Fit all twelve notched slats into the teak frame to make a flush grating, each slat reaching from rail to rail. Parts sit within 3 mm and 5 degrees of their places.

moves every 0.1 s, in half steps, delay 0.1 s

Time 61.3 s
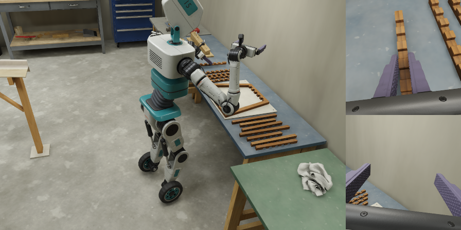C535 R626653663556507582582500443128e591723597 L596768836573565519525500403019e473708822

L500424500
L500420500
L500422500
L500434500
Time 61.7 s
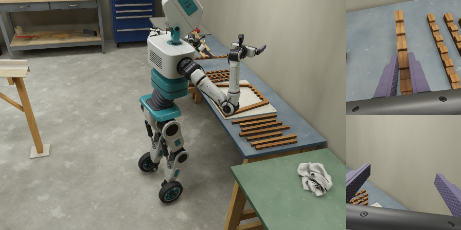C535 R626653663556507582582500443128e591723597 L596752836573566519525500403019e471703823

L500452500
L502474501
hold
hold
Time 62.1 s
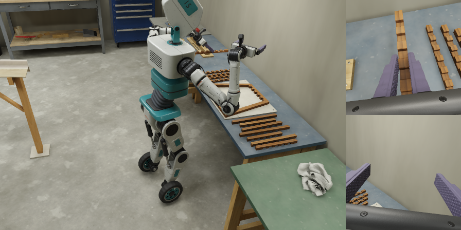C535 R626653663556507582582500443128e591723597 L596741836573566519525500403019e471700823

hold
B499500501
B493500511
B482500528
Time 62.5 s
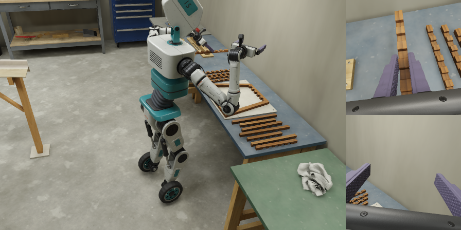C535 R626653663556507583583500444128e591723597 L595741837573566519525500403019e471700823

L494498501 B472499543
R493496500 L492496501 B469499547
B474499539
B485499522
